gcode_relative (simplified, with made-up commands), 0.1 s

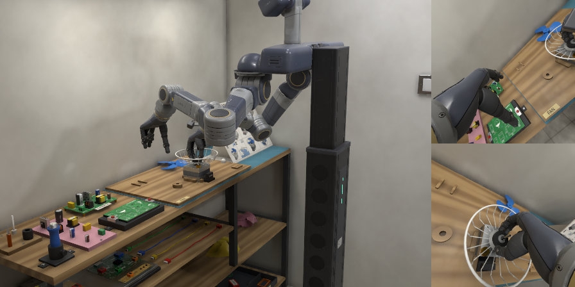R 436 49 925, 0 0 -100, 94 -33 0, 34, tips 15 23 124, 24 71 125, 6 72 125, -10 40 59, -22 40 54. L 409 335 1040, 0 -1 -100, -98 22 0, 96, tips 15 12 123, 24 -106 124, 6 -106 125, -10 -40 66, -21 -39 59. Base. Camera -680 1646 1476, 52 -82 -24, -85 -53 -2

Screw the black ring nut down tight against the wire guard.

T1 G91 G1 X0.0 Y0.0 Z0.0 A0.0 B0.0 C0.0 S19.0
